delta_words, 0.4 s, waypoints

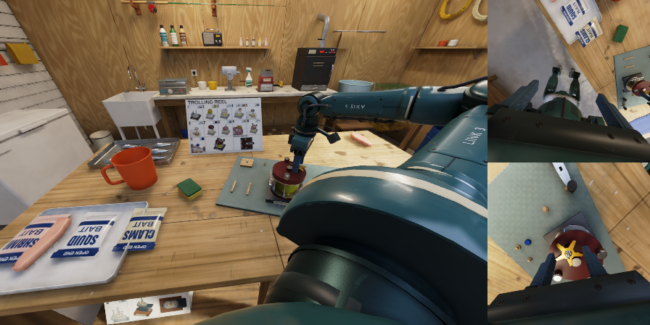R 192 336 468, 0 100 0, -53 0 -85, 52. L -251 -20 116, 0 100 0, 68 0 74, 110. Base. Head -47 35. Camera 493, 0 57 82, 100 0 0

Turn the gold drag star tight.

R near 1 tipaway 0 open 12 L right 1 B500500500
